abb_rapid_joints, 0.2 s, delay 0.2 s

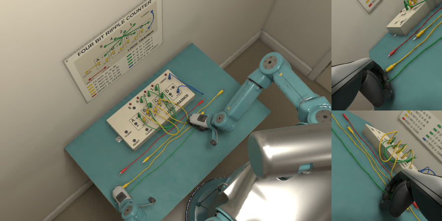R joints 75 30 -120 112 12 -64 102, 409 -85 -5, 2 1 -100, 97 24 2, 0, tips 18 37 106, 19 54 107, 7 43 74. L joints 45 74 -85 113 8 -40 83, 398 355 -6, 2 0 -100, -100 -1 -2, 0, tips 18 -37 105, 19 -54 106, 6 -44 73. Torso joints 340. Base. Camera 151 345 1387, 27 -26 -93, -69 -73 0
T_ROB_R: MoveAbsJ [75.2,29.8,-119.6,112.0,11.8,-64.0,101.7], vmax, fine, tool0;
T_ROB_R: g_MoveTo 0.0;
T_ROB_R: Set_thumb [17.8,37.1,105.8];
T_ROB_R: Set_index [18.9,54.4,107.2];
T_ROB_R: Set_middle [6.6,43.4,73.7];
T_ROB_L: MoveAbsJ [44.7,74.4,-85.4,113.4,8.0,-39.5,82.9], vmax, fine, tool0;
T_ROB_L: g_MoveTo 0.0;
T_ROB_L: Set_thumb [17.6,-36.9,105.1];
T_ROB_L: Set_index [19.3,-54.1,106.1];
T_ROB_L: Set_middle [6.3,-43.7,72.6];
Set_torso [339.6];
Set_base [0.0,0.0,0.0];

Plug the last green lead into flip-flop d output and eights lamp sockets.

T_ROB_R: MoveAbsJ [75.1,29.8,-119.7,112.0,11.9,-64.1,101.7], vmax, fine, tool0;
T_ROB_R: g_MoveTo 0.4;
T_ROB_R: Set_thumb [17.8,42.4,103.3];
T_ROB_R: Set_index [19.8,48.2,104.7];
T_ROB_R: Set_middle [6.7,43.5,68.6];
T_ROB_L: MoveAbsJ [44.7,74.2,-85.6,113.4,8.3,-39.6,82.6], vmax, fine, tool0;
T_ROB_L: g_MoveTo 0.5;
T_ROB_L: Set_thumb [18.3,-40.8,103.2];
T_ROB_L: Set_index [19.8,-50.3,104.6];
T_ROB_L: Set_middle [6.3,-43.7,68.6];
Set_base [-0.1,0.0,0.0];
